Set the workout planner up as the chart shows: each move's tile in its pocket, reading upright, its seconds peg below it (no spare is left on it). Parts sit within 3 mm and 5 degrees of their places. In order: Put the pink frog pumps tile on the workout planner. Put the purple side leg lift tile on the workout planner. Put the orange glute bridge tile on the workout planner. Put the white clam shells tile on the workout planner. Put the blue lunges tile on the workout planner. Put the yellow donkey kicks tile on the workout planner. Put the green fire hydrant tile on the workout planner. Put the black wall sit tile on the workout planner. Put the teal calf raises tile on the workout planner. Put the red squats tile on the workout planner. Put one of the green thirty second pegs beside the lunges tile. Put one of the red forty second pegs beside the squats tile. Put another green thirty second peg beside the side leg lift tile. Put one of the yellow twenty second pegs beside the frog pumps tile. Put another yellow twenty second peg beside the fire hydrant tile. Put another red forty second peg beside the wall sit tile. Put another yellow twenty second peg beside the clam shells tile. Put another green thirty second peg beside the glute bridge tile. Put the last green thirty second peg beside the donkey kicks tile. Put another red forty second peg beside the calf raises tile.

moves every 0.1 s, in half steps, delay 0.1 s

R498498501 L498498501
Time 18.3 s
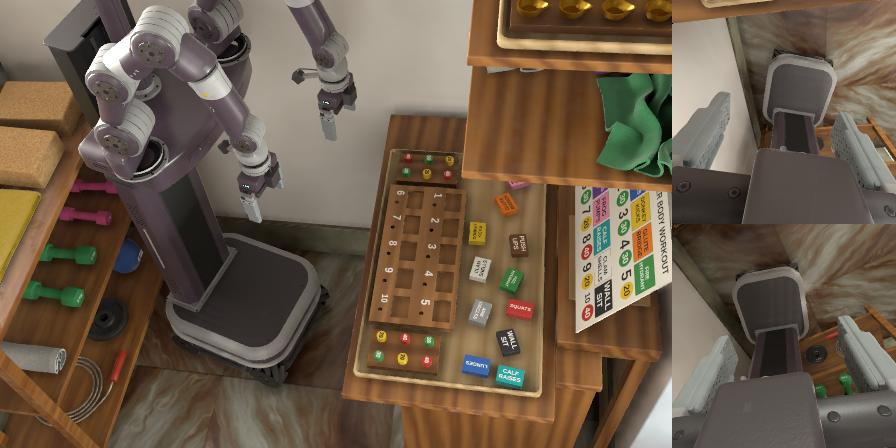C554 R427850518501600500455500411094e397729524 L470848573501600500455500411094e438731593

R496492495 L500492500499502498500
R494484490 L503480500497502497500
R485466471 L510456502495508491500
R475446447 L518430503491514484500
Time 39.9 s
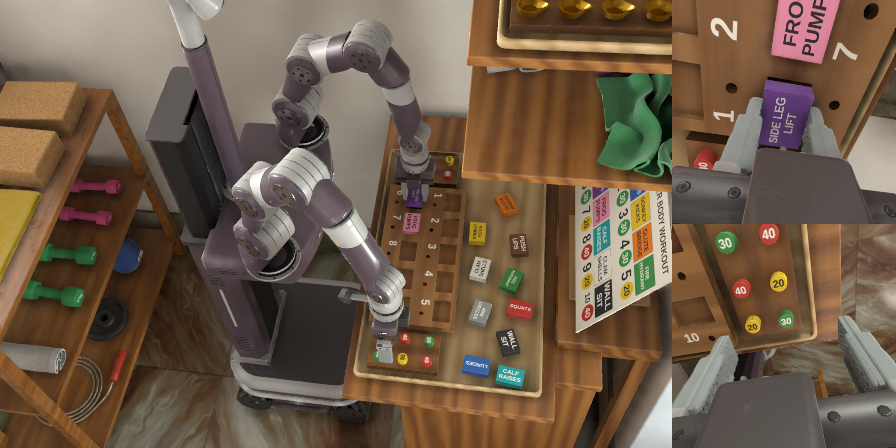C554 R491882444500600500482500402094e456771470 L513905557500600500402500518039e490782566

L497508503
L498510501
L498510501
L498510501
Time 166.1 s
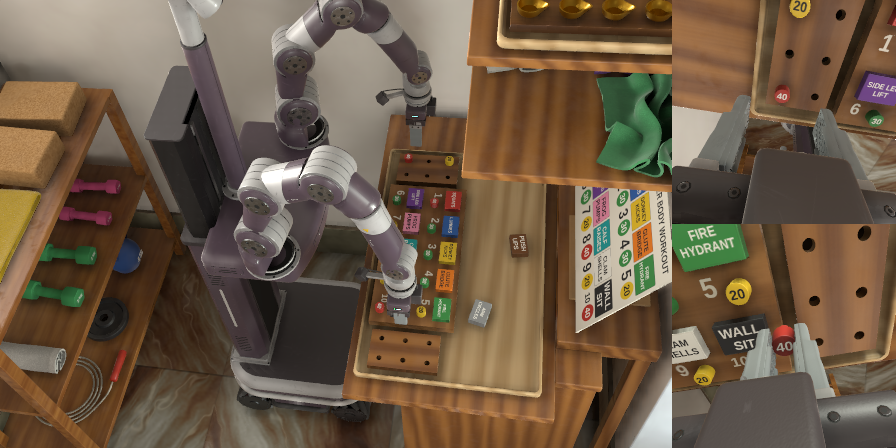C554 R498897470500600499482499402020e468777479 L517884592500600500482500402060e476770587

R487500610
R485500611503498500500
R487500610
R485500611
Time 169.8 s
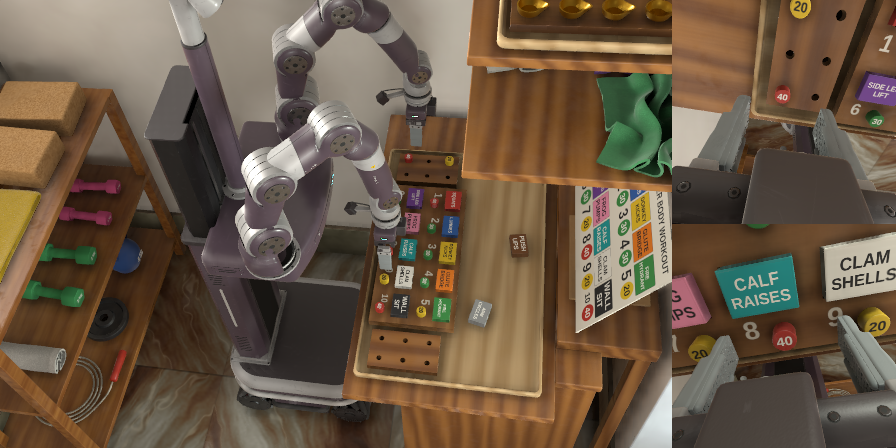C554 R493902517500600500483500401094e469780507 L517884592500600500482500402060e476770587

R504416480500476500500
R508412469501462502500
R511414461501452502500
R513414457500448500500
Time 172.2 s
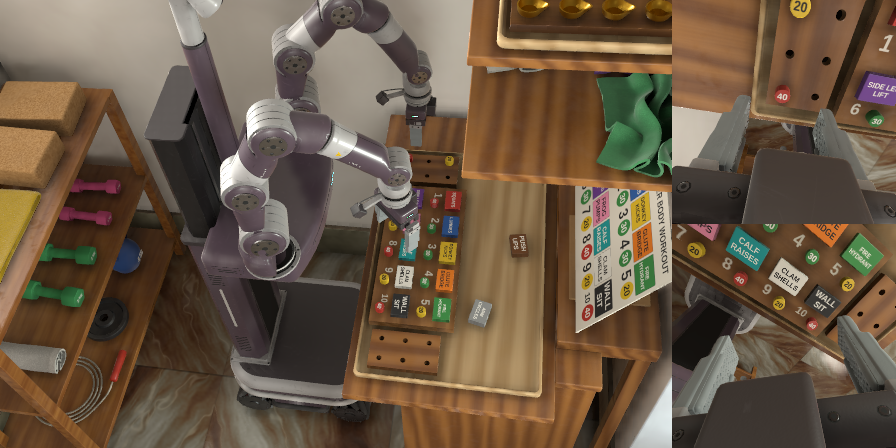C554 R499860498500600500557500418094e444762493 L517884592500600500482500402060e476770587

hold
hold
hold
hold
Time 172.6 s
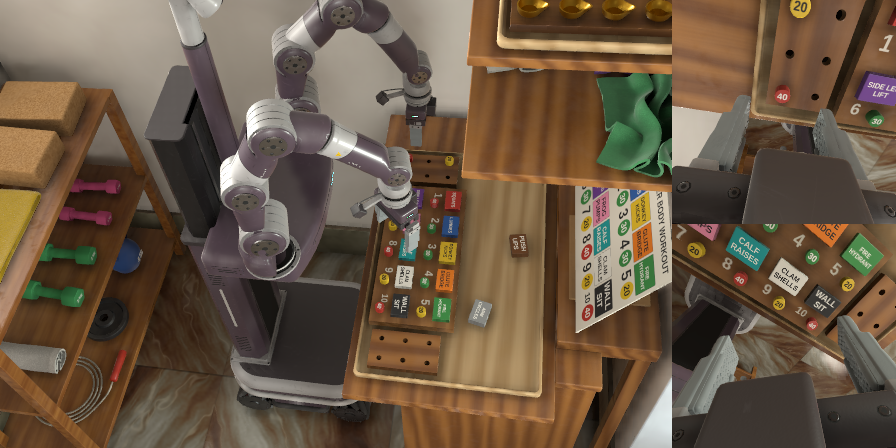C554 R499860498500600500557500418094e444762493 L517884592500600500482500402060e476770587

done
